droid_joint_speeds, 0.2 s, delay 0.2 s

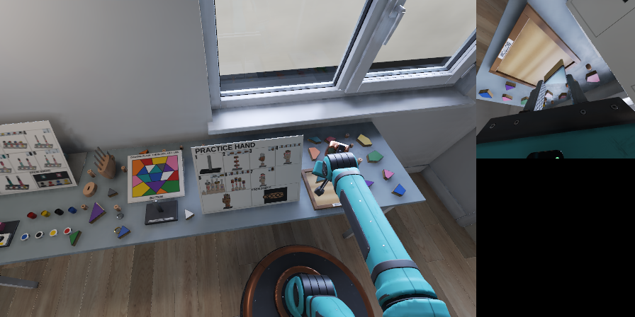R joints 29 -27 134 -11 49 27, 392 -220 133, 29 -33 -90, 76 65 1, 42. Camera 140 298 898, 51 -26 -82, -45 -89 1

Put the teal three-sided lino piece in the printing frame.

[0.19, 0.26, 0.05, -0.05, -0.33, 0.04, 0.64]
